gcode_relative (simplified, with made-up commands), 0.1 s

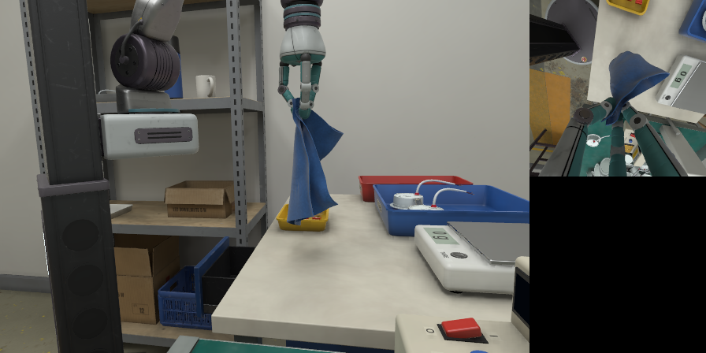R 227 -298 1012, 0 1 -100, 50 -87 -1, 0, tips 0 -9 125, 3 2 127, -4 2 124. Camera -153 -757 987, 54 83 -14, 83 -55 -3

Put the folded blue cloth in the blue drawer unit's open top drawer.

G91 G1 X0.0 Y0.0 Z0.0 A0.0 B0.0 C0.0 S57.1
